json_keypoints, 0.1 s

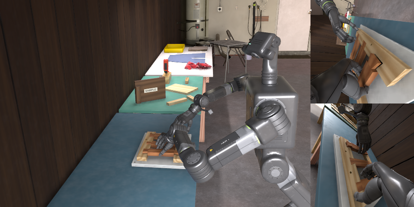R 401 -285 62, 25 5 -97, 65 73 21, 51, tips 15 14 125, 21 80 125, 4 80 125, -12 81 122, -28 83 110. L 493 -88 47, 57 -2 -82, 2 100 -1, 36, tips 14 -21 124, 20 -72 125, 4 -72 126, -13 -62 121, -28 -67 109. Base. Camera 275 1369 842, 15 -93 -34, -99 -15 -4
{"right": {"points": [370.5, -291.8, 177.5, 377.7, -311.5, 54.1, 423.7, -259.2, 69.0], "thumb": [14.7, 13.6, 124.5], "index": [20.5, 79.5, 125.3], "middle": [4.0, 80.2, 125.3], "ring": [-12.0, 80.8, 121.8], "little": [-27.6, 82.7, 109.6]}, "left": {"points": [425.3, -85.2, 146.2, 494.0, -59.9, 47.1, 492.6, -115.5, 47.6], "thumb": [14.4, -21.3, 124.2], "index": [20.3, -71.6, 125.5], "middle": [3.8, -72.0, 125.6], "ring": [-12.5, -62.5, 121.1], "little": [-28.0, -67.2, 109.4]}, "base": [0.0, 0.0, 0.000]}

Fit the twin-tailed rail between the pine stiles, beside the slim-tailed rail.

{"right": {"points": [369.1, -293.7, 161.0, 374.8, -313.3, 36.5, 424.9, -256.1, 54.3], "thumb": [17.9, 7.6, 126.0], "index": [20.5, 79.6, 125.3], "middle": [4.1, 79.4, 125.3], "little": [-27.6, 82.0, 109.6]}, "left": {"points": [426.7, -85.3, 139.5, 494.6, -66.9, 40.2, 493.7, -107.7, 40.4], "thumb": [17.3, -47.2, 117.2], "index": [20.3, -56.9, 122.4], "middle": [4.3, -61.6, 122.7], "ring": [-12.6, -62.4, 121.1], "little": [-27.9, -67.5, 109.4]}, "base": [-0.1, 0.0, 0.000]}
